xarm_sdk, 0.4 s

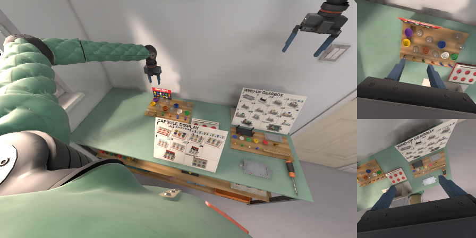R 851 -252 595, 0 0 -100, 0 -100 0, 110. L 790 488 279, -1 0 -100, 10 -99 0, 57. Base. Head 22 52. Camera 136 30 837, 56 23 -79, 37 -93 0
right.set_servo_cartesian([850.7, -251.9, 594.5, 179.9, 0.0, 0.0])
right.set_gripper_position(850)
left.set_servo_cartesian([790.4, 487.5, 279.1, 180.0, 0.3, 5.9])
left.set_gripper_position(443)
base.move(0.0, 0.0, 0.0)
head.move(22.0, 51.9)

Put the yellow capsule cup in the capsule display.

right.set_servo_cartesian([851.0, -251.9, 594.5, 179.9, 0.0, 0.0])
left.set_servo_cartesian([789.4, 520.6, 178.8, 180.1, 0.0, 7.8])
